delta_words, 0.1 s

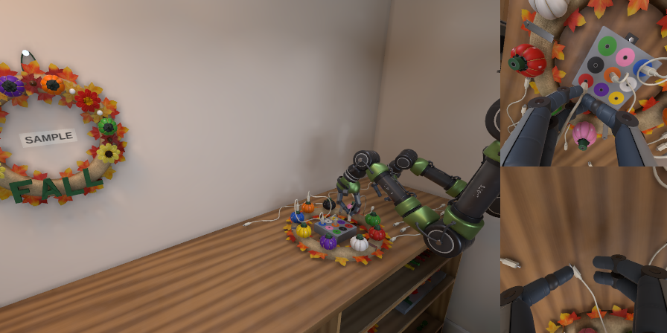R 641 570 1173, -2 100 3, 49 3 -87, 25, tips 0 -22 130, 12 20 131, -12 20 131. L 396 524 967, 12 99 -3, -83 12 54, 0, tips 0 5 143, 12 -9 146, -12 2 144. Base. Camera 630, -1 31 95, 100 3 0

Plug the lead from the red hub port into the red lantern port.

R left 30 down 28 away 4 ccw 8 open 2t500499500i500501500m500501500 L right 1 down 16 tipaway 3t500478486i500521490m500514491 B500500500
